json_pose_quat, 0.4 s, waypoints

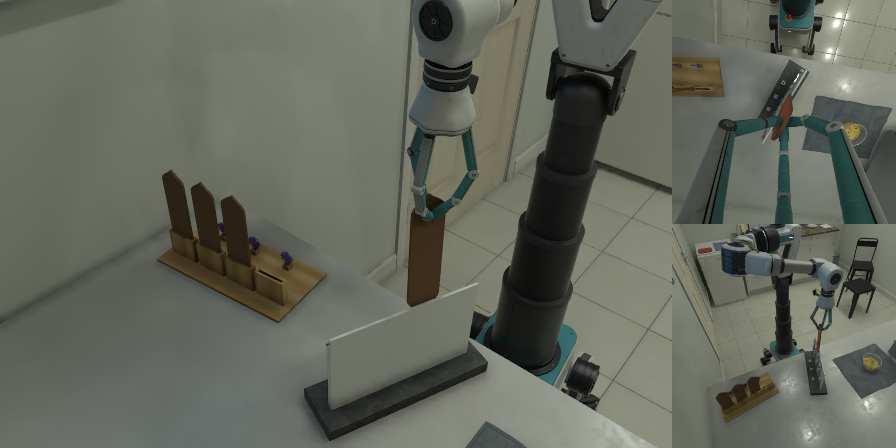R 518 -62 1130, 0 -1 -100, 47 88 -1, 1, tips 0 -9 199, 4 3 198, -5 3 198. Base. Camera 1206 256 1682, -65 -46 -61, -57 82 -1
{"arm": {"position": [0.518, -0.062, 1.130], "rotation": [0.002, 0.242, 0.970, -0.004], "gripper": 0.001, "thumb": [0.000, -0.009, 0.199], "index": [0.004, 0.003, 0.198], "middle": [-0.005, 0.003, 0.198]}, "base": [0.000, 0.000, 0.000]}

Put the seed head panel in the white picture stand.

{"arm": {"position": [0.518, -0.062, 1.040], "rotation": [0.000, 0.242, 0.970, -0.001], "gripper": 0.003, "thumb": [0.000, 0.008, 0.193], "index": [-0.002, -0.010, 0.194], "middle": [-0.001, -0.008, 0.195]}, "base": [0.000, 0.001, 0.000]}
